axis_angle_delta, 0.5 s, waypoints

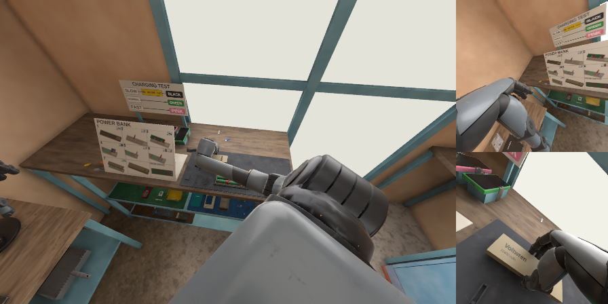R 576 -380 891, -1 0 -100, 60 -80 -1, 43, tips 16 16 123, 26 76 125, 6 76 125, -13 41 58. L 538 176 1288, 0 0 -100, -100 0 0, 96, tips 17 13 122, 29 -106 123, 6 -107 125, -18 -107 121. Base. Head -44 49. Camera 107 -55 1580, 47 -46 -75, -70 -72 0

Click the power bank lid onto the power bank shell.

right position: -8.5 0.9 4.7; rotation: -0.18 0.76 0.63 0.1; gripper: 2.9; thumb: 0.3 2.9 -0.7; index: -0.1 -1.5 -0.3; middle: 0.0 -1.5 -0.4; ring: 0.0 0.1 -0.1
left position: 0.0 0.0 0.0
base: 0.0 0.0 0.0
head: 0.4 0.0
